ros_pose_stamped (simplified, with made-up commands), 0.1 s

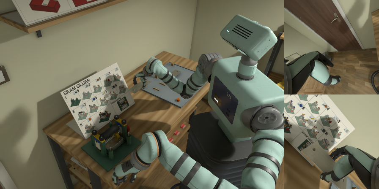R 347 -476 168, 0 0 -100, 60 -80 0, 49, tips 13 9 105, 20 70 105, 6 70 105. L 558 232 292, 0 1 -100, -100 0 0, 20, tips 13 -16 104, 12 -62 105, 5 -36 62. Base. Camera 597 663 992, -18 -77 -61, -97 23 0
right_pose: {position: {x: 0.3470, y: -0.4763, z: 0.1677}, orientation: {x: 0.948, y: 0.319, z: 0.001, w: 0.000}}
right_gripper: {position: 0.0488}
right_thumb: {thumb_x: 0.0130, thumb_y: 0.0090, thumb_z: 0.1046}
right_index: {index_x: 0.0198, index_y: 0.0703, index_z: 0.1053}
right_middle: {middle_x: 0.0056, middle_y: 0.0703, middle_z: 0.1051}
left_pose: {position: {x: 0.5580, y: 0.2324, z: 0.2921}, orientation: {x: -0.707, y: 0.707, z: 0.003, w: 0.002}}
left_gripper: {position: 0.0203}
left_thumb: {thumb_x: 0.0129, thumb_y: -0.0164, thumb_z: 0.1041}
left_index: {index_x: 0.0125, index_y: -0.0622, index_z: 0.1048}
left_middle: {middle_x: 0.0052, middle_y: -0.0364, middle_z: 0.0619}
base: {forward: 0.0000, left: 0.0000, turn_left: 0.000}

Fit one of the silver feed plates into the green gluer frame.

right_pose: {position: {x: 0.3849, y: -0.4431, z: 0.1819}, orientation: {x: 0.949, y: 0.316, z: 0.002, w: -0.002}}
right_gripper: {position: 0.0343}
right_thumb: {thumb_x: 0.0139, thumb_y: 0.0281, thumb_z: 0.1016}
right_index: {index_x: 0.0191, index_y: 0.0612, index_z: 0.1045}
right_middle: {middle_x: 0.0054, middle_y: 0.0601, middle_z: 0.1032}
left_pose: {position: {x: 0.5580, y: 0.2328, z: 0.2921}, orientation: {x: -0.707, y: 0.707, z: 0.002, w: 0.001}}
left_gripper: {position: 0.0202}
left_thumb: {thumb_x: 0.0128, thumb_y: -0.0165, thumb_z: 0.1041}
left_index: {index_x: 0.0124, index_y: -0.0620, index_z: 0.1048}
left_middle: {middle_x: 0.0052, middle_y: -0.0363, middle_z: 0.0618}
